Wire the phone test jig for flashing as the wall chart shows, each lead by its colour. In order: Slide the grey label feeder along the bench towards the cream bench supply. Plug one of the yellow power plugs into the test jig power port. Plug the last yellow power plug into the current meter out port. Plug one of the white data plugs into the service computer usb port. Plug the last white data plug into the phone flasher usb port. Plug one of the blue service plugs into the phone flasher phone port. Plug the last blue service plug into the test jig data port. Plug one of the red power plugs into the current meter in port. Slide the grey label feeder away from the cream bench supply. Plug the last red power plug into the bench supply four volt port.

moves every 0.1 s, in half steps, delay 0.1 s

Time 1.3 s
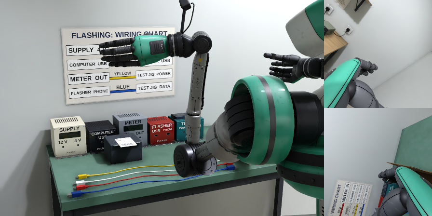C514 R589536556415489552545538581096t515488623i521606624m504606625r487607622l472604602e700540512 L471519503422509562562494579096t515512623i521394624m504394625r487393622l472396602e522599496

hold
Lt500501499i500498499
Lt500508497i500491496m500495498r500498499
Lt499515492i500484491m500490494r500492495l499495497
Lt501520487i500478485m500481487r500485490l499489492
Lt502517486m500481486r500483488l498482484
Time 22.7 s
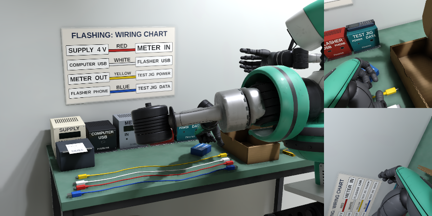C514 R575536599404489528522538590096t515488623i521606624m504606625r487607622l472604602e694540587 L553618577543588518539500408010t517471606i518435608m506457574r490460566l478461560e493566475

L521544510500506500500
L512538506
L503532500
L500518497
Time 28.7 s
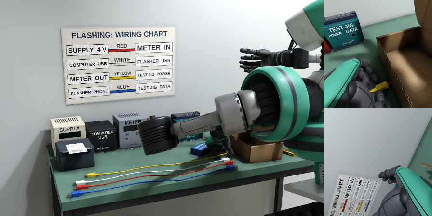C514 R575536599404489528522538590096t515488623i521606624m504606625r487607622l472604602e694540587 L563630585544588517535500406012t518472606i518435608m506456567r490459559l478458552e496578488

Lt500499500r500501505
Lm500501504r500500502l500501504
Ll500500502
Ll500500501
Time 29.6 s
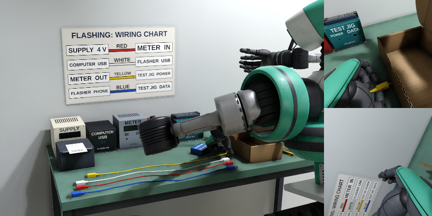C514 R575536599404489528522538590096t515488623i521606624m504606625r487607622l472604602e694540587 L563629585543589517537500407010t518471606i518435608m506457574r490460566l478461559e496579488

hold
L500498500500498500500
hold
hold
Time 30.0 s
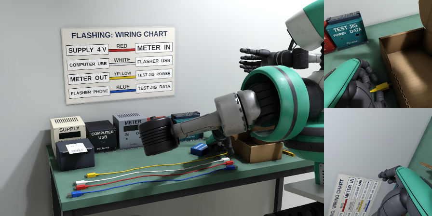C514 R575536599404489528522538590096t515488623i521606624m504606625r487607622l472604602e694540587 L563629585542589519541500409010t518471606i518435608m506457574r490460566l478461559e497579489

hold
L499504498
L499508498499500498500
L500510500
L502510499
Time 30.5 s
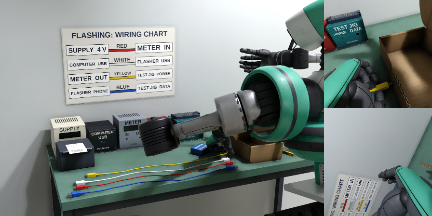C514 R575536599404489527522538590096t515488623i521606624m504606625r487607622l472604602e694540587 L563630584543589519541500409010t518471606i518435608m506457574r490460566l478461559e497579488

L502510499
L500508500
L500500500
Lt499500500
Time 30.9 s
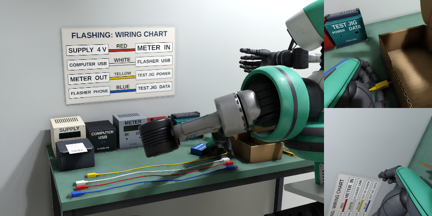C514 R575536599404489527522538590096t515488623i521606624m504606625r487607622l472604602e694540587 L563631585543588519541500409010t518471606i518435608m506457574r490460566l478461559e497580488

hold
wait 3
Lt500499500i500502500
Lt500495500i500505500
hold
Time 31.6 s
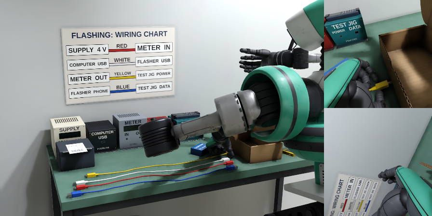C514 R575536599404489528522538590096t515488623i521606624m504606625r487607622l472604602e694540587 L563631585543588519541499409010t517471606i518435608m506457574r490460566l478461559e497580489

Li501505500
Li501505500
L502502499t500499500i501505500
Lt500501499i500502499
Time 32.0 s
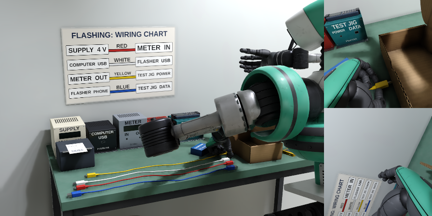C514 R575536599404489527522538590096t515488623i521606624m504606625r487607622l472604602e694540587 L563631585543588519541499409002t518466606i519441608m506457574r490460566l478461559e497580489

Lt501491495i502510494m500500498r500500498l501500499
Lt503481488i504517487m500500497r500500497l501500497
L500500500t503478487i504520486m500500497
Lt502481488i503518487m500500497r500500497l501500497
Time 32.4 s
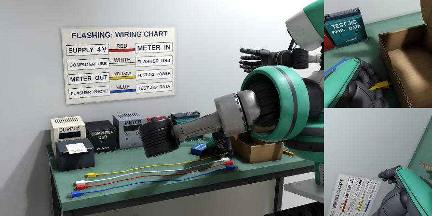C514 R575536599404489527522538590096t515488623i521606624m504606625r487607622l472604602e694540587 L563631584543588519541499409001t518466605i519443607m506457572r490460564l479461558e497580489

Lt502479488i504520487m500500497r500500497l501500498
Lt503477485i505522484m500500497l500500498
Lt502480487i504520486m500500497r500500497l500500498
L500502500t503477485i505522484m500500497l500500498
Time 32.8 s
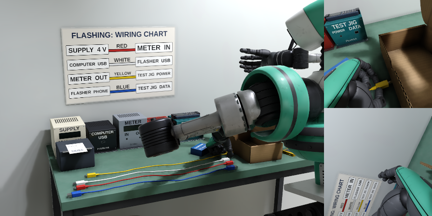C514 R575536599404489527522538590096t515488623i521606624m504606625r487607622l472604602e694540587 L563631584543588519541500409000t518465606i519443608m506457569r490460561l479461555e497580489

L500498500t502476484i505523483m500500497r500499497l500499498
L500490500m500500497l500499498
L500480500t502477484i505522483
L494468509502494499500t502481487i504519486m500499498r500499498l500499498
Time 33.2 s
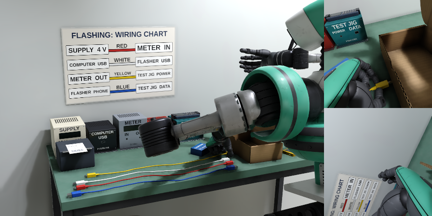C514 R575536599404489528522538590096t515488623i521606624m504606625r487607622l472604602e694540587 L563630584543588519541499409000t518465607i519443609m507457565r490459558l479460552e497580489

L487460519502486499500t501485491i503515490m500499498r500499498
L477468530501476502500t501489493i502512492m500499498
L471484539501466502500m500499499r499499499l500499499
L467492543500460500500r499498500l500499500
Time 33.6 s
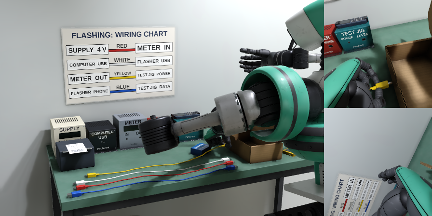C514 R575536599404489528522538590096t515488623i521606624m504606625r487607622l472604602e694540587 L560624588540588524550500414001t518465606i520443609m506456562r490458556l478459551e497579491

L465494541500458500500t502485492i498514490
L464496540501460502500t502488493i496512492r500499500
L464496535501460502500t503485492i498514490
L465494530501460502500t503488494i501512492
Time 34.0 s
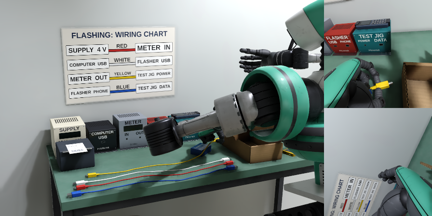C514 R575536599404489528522538590096t515488623i521606624m504606625r487607622l472604602e694540587 L552622598532588535574500433001t517465606i520443608m506455562r490457556l478458550e500583499

L467494526501460502500t503485492i502514490
L467496523501458502500t503482489i504517488
L469496519500458503500t502480487i504518486e519500541
L469496515500460503500t502478485i505520484e513482542
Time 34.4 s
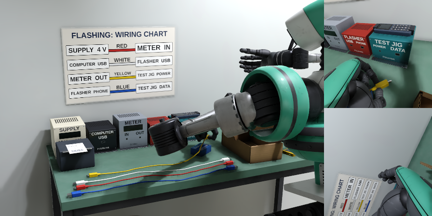C514 R575536599404489528522538590096t515488623i521606624m504606625r487607622l472604602e694540587 L544622604519588543591501458001t519466606i518443608m506455562r490457556l478458550e504585507

L471494511501460502500t502480488i504518487e510472542
L474494508501460502500t502482489i504516488e511470541
L475496506498460501500i504517488e513468542
L478494503498460501500t501484491i503515490e515468543
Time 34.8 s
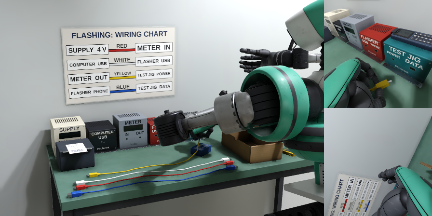C514 R575536599404489528522538590096t515488623i521606624m504606625r487607622l472604602e694540587 L537621607504588547599502488001t519466606i518443608m506455562r490457556l478458550e507580515

L481494501500460503500t501487493i503512492e519468541
L484494499500460503500t501485491i503514490e520468540
L486496498500460500500t502482489i504516488e522470538
L485504510500468500500t502480487i504518486e524474537
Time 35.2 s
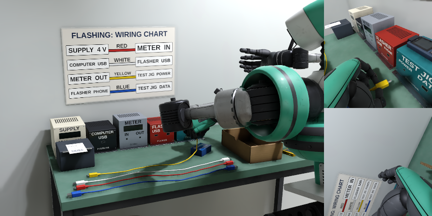C514 R575536599404489528522538590096t515488623i521606624m504606625r487607622l472604602e694540587 L532620608489588546598503518002t519466606i518443608m506455562r490457556l478458550e511573524

L481510528498478501500t502482489i504516488e527478535
L482514534498488501500t501485492i503514491e525480529
L486510529500496500500t501486492i503513491e517480520
L493506517t501484490i503515489e508486511
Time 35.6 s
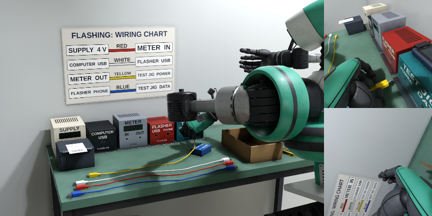C514 R575536599404489528522538590096t515488623i521606624m504606625r487607622l472604602e694540587 L528622612480588542593504536001t519466606i518443608m506455562r490457556l478458550e516568532

Lt501483490
Lt501488493i503512492
Lt501489494i502511493
Li502511493
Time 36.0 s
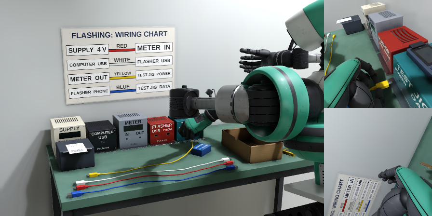C514 R575536599404489528522538590096t515488623i521606624m504606625r487607622l472604602e694540587 L527623614480588542593504536001t518466606i519443608m506455562r490457556l478458550e517566533

hold
hold
L500502510502490499500e515494514
L498502521502484499500e530488525
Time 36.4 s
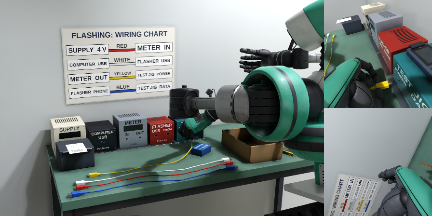C514 R575536599404489527522538590096t515488623i521606624m504606625r487607622l472604602e694540587 L527623614480588543593503536001t518466606i520443608m506455562r490457556l478458550e517567533

L498500521500488500500e527490521
L496498512
L496498508500500500500
L497496507
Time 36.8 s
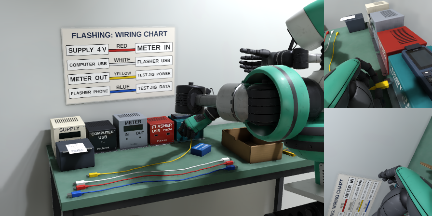C514 R575536599404489528522538590096t515488623i521606624m504606625r487607622l472604602e694540587 L526623618477588541590503544001t518466606i519443608m506455562r490457556l478458550e522565537

L499496506
Lt502488493i501512492
Lt502485492i502515490
Lt503483490i501517488
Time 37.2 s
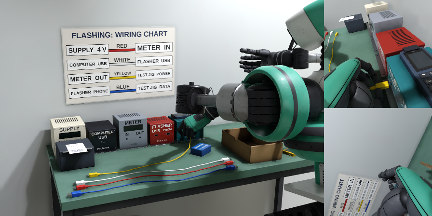C514 R575536599404489527522538590096t515488623i521606624m504606625r487607622l472604602e694540587 L525623619477588541590503544001t518465606i521443608m506455562r490457556l478458550e522565538

Lt503480488i499519487
hold
Lt503485492i503516490r500500499
L500500500t503488494i503513492
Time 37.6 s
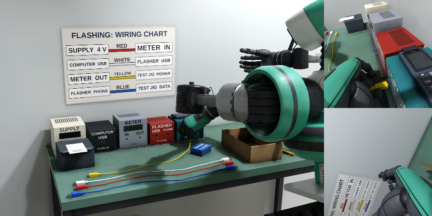C514 R575536599404489528522538590096t515488623i521606624m504606625r487607622l472604602e694540587 L526623619477588541590503544001t516465606i519443609m506455562r490457556l478458550e522565538

L502502506500496500500i503513492
L503504515500490500500
L502502520500490500500t503486492i503515490
L499502523500492500500t504483490i504517488r500500501
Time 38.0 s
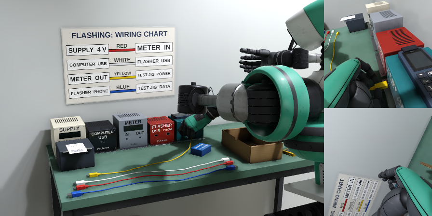C514 R575536599404489527522538590096t515488623i521606624m504606625r487607622l472604602e694540587 L526623620476588540588503547001t516465606i518443609m506455562r490457555l478458550e525565539

Lt504481489i504520486
L498500511t505479487i505522484
Lt505477485i505524481
Lt506476484i506525480
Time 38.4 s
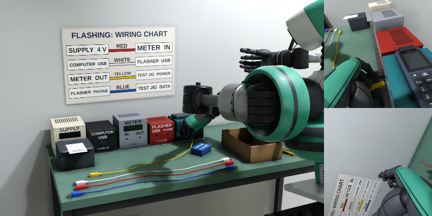C514 R575536599404489527522538590096t515488623i521606624m504606625r487607622l472604602e694540587 L526624622474588539586503550001t516465606i519442609m506455562r490457556l478458551e528566541

Lt506476484
L497496509500496500500
L494492512500492500500
L494492512
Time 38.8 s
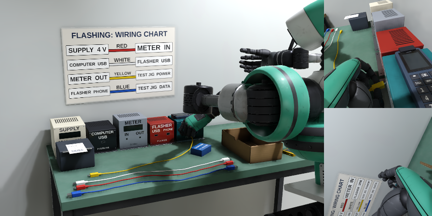C514 R575536599404489527522538590096t515488623i521606624m504606625r487607622l472604602e694540587 L526623622474588538585503552001t515465606i518442609m506455562r490457556l478458551e528566541

hold
hold
hold
L499498513
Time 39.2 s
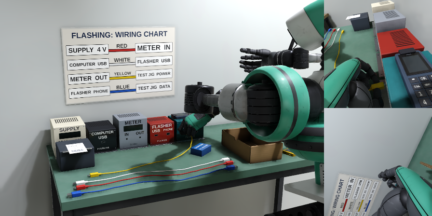C514 R575536599404489527522538590096t515488623i521606624m504606625r487607622l472604602e694540587 L525623622473588538585503553001t514464605i518442609m506455562r490457556l478458551e529565542

L500498514
L498500514
L492504513
L486500512
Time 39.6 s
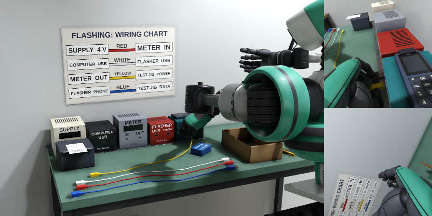C514 R575536598404489527522538590096t515488623i521606624m504606625r487607622l472604602e694540587 L525623623473588538584503554001t514464605i518442609m506455562r490457556l478458551e530566542

L485494510
L492490510
L500488507
L500492507
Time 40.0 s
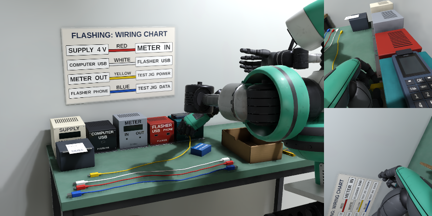C514 R575536599404489528522538590096t515488623i521606624m504606625r487607622l472604602e694540587 L524623624473589538585503553000t514464606i518442610m506455562r490457556l478458551e529565542

L500496507
hold
L497496507
hold
hold
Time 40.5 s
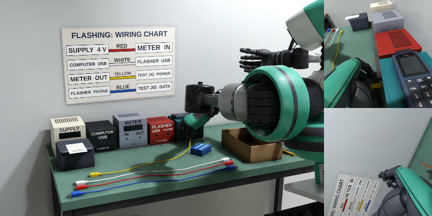C514 R575536599404489527522538590096t515488623i521606624m504606625r487607622l472604602e694540587 L524623624473588538585503553000t514464606i518442610m506455562r490457556l478458551e530565542

L497496502t504487493i503515491
L496496498t500500499i500501500
Lt500501500i500499500
Lt500502500i499498500
L499498498t500502500i499497500
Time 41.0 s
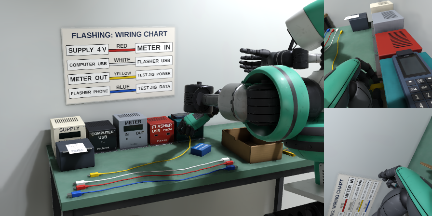C514 R575536599404489528522538590096t515488623i521606624m504606625r487607622l472604602e694540587 L524623624473588539585503553001t513465606i518442610m506455562r490457556l478458551e529565542

L500496497t500503500i499497499
L500488497t500504500i500496499
L500478493500498500500
L491468480500494500500t502500500m500501505r500500503l500501501
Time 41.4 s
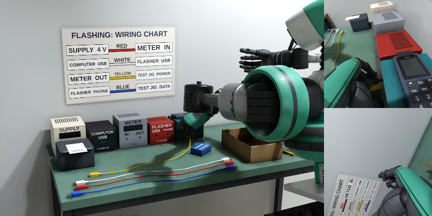C514 R575536599404489528522538590096t515488623i521606624m504606625r487607622l472604602e694540587 L524621623473588538585503553007t513468606i518438609m506455562r490457556l478458551e528565542

L475464464500488500500t503499500i500500499m500501506r500500504l501502505e466470482
L451476447500480500500i500501499m500500507r500501503l500502504e456462475
L433490435500472500500t502499500m500500506r500502506l501502506e453468467
L425498431500468500500m500500506r500501504l500500503e456468465
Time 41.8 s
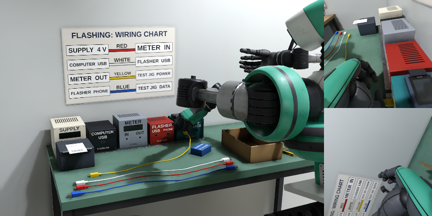C514 R575536599404489527522538590096t515488623i521606624m504606625r487607622l472604602e694541587 L518615616469588536580503560007t516469606i518437608m506456568r490457560l478460554e522559538

L424500429500466500500i500501500m500500502l500500503e462460466
L425500428499466498500m500500502r500500502l500500502e464460466
L426500425500466497500e463474460
L427500424499466498500
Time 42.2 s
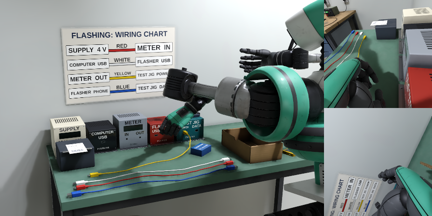C514 R575536599404489527522538590096t515488623i521606624m504606625r487607622l472604602e694541587 L502615600462588528563502578006t517468606i518438608m507456572r490458564l478460558e513551530

L426500422500464500500m500500501r500501501l501500501e465490456
L429502423500464500500e469490458
L429500423500464500500r500501501e470490453
L431498422500462500500
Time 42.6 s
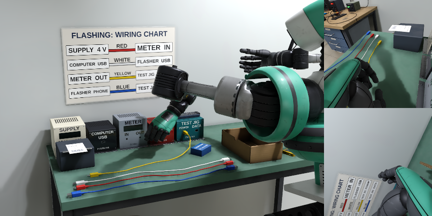C514 R575537599404489527522538590096t515488623i521606624m504606625r487607622l472604602e694541587 L486616582456588518540501591006t517468606i518438608m507456574r490459566l479461559e504549520

L434500419500462500500
L434500419500460500500
L432500420500458500500
L432500420500458500500
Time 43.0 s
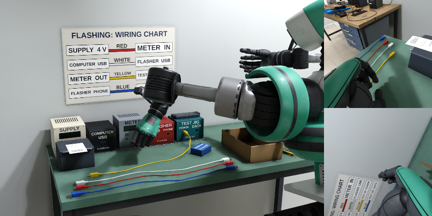C514 R575536599404489527522538590096t515488623i521606624m504606625r487607622l472604602e694540587 L471615564453588505512501599006t517468606i518438608m507456574r490460566l479461560e498549509

L435500421500458500500
L440500425500456500500
L446500433500460500500
L460500453500472500500
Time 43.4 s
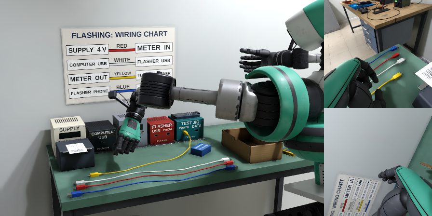C514 R575536599404489527522538590096t515488623i521606624m504606625r487607622l472604602e694540587 L457616547454588490480501598006t517468606i518438608m507456574r490460566l479461560e495551501

L475500471501482502500
L490500485
L498498497500498500500
hold
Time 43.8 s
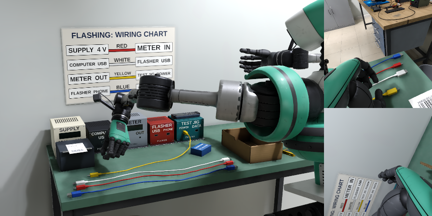C514 R575536599404489528522538590096t515488623i521606624m504606625r487607622l472604602e694540587 L450616539456588484465500594006t517468606i518438608m507456574r490460566l479461560e494552499

hold
L492518496t501503501i500497500
L482536491500502500500
L476550490500504500500
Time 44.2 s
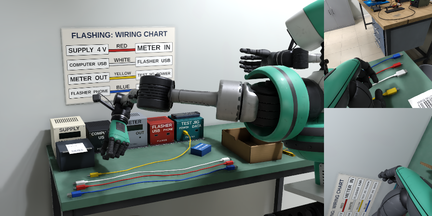C514 R575536599404489528522538590096t515488623i521606624m504606625r487607622l472604602e694540587 L450617539456588483465500594006t517468606i518437608m507456574r490460566l479461560e495553499

L474554491
L483546493t500501500
L495534496
L500524500
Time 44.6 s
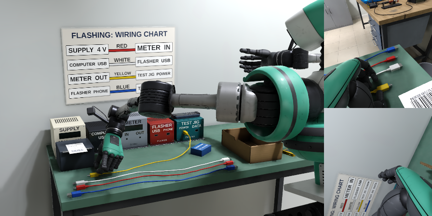C514 R575536599404489528522538590096t515488623i521606624m504606625r487607622l472604602e694540587 L445628537456588484466500594010t518471607i518435608m507456574r490460566l479461560e495557502

L500514500
L500506500
hold
hold
Lt499495500i500505500
